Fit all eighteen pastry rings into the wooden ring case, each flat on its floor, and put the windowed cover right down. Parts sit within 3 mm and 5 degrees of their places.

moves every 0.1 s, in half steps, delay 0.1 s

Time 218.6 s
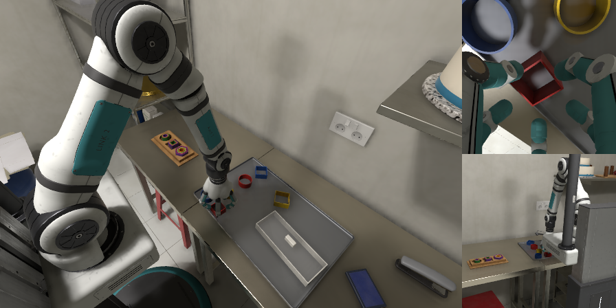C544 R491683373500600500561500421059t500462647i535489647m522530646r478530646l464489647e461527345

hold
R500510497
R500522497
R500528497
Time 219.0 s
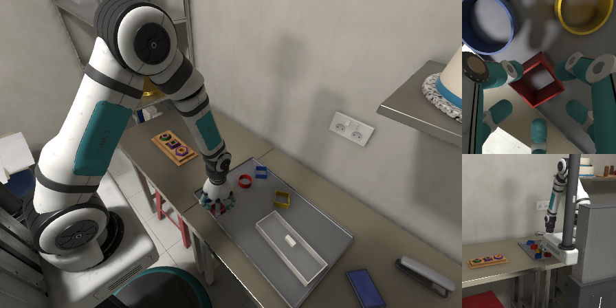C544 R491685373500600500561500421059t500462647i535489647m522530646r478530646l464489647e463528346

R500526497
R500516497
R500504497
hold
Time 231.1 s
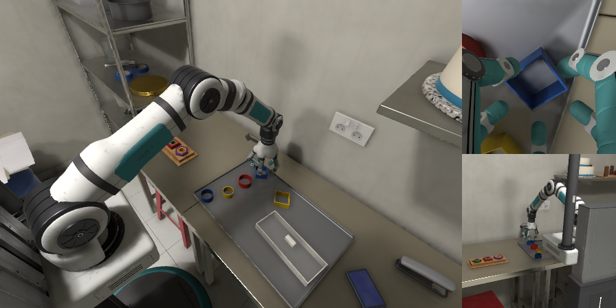C544 R539685424500600500600500494068t500458646i539487646m525534646r475534647l460487646e480563365

R501522498
R500514497
hold
hold
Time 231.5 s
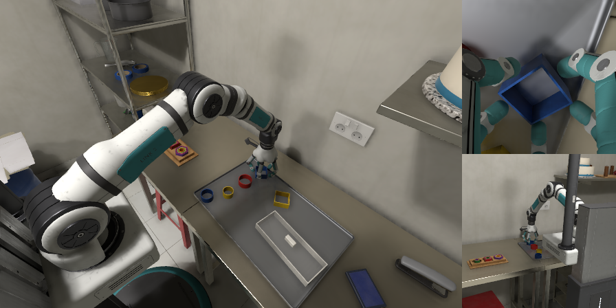C544 R539689424500600500600500494068t500458646i539487646m525534646r475534647l460487646e481566366

hold
Rt500501500i499500500r501498499l501501500
Rt500505500i496501500m498497500r503496499l504502500
Rr503496500
Rt500505500i496501500m498497500l504501500
Rt500503500i496501500m498497500r502497500l504501500
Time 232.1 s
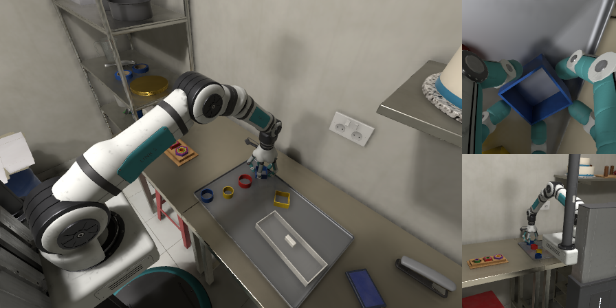C544 R539689424500600500600500494060t500463646i536488646m523532646r477531646l464489646e481565366

Rt500499500m498497500r502497500
Rt500499500m500500501r501500500
Rt500504499i497501499m498498499r502496499l504501499
R498494499t500508498i494502498m496495498r505493497l507502497
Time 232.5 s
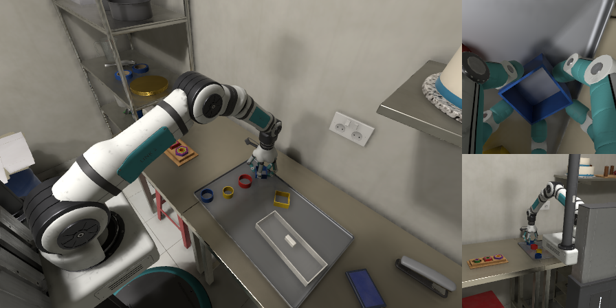C544 R539689424500600500600500494059t500462647i534489646m522530647r479530647l466489647e481565366

R498478499t500507498
R498458499i494502498
R489430502502504501500r503494498
R475414506502510501500
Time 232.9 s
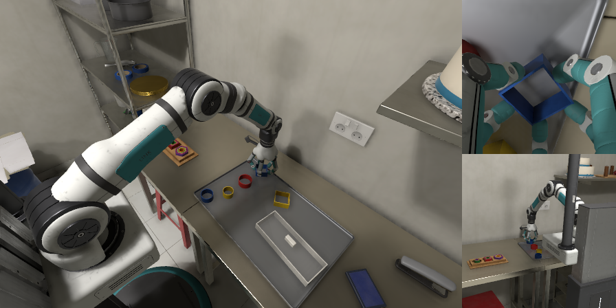C544 R538683424500600500600500493055t500464646i533489646m521529646r480529646l467490646e479560364

R450418517500514500500
R422436527499518502500
R405462533499520502500
R400484537500520500500
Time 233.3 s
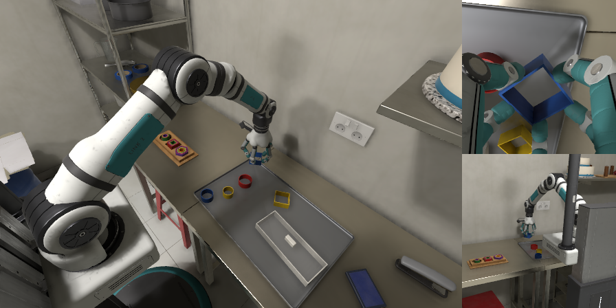C544 R526668429500600500598500482055t500464646i533489646m521529646r480529646l467490646e469548364

R397496537500518500500m499495499l505501499
R397498537500518500500
R397498537502518501500
R394498538500520503500
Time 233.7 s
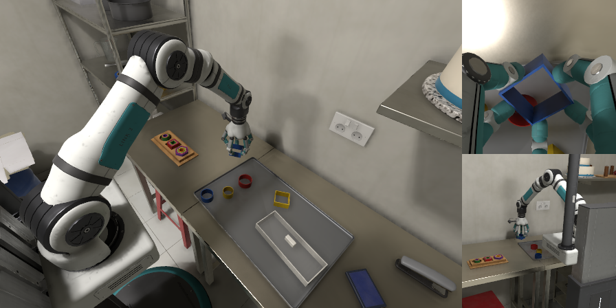C544 R503667438501600500595499468055t500464646i533489646m521529646r480529646l467490646e458543368

R394496538499520502500
R397498537500518500500
R397498537502518501500
R395498536502518501500r502493498
